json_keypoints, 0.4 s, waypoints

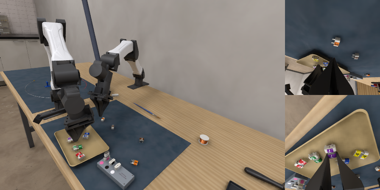R 330 -370 23, 17 22 -96, -85 52 -3, 18. L 287 -221 46, 26 -48 -84, 87 49 -1, 2. Camera 813 -586 439, -57 71 -41, 76 65 8
{"right": {"points": [310.6, -397.3, 138.5, 346.6, -380.3, 23.7, 314.3, -360.6, 22.7]}, "left": {"points": [256.5, -163.6, 147.5, 296.9, -215.3, 46.3, 277.3, -226.3, 46.6]}}

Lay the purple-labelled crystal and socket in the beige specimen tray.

{"right": {"points": [313.1, -398.9, 133.0, 356.1, -386.8, 18.9, 313.7, -360.7, 16.6]}, "left": {"points": [256.5, -163.6, 147.5, 296.8, -215.3, 46.3, 277.3, -226.3, 46.6]}}
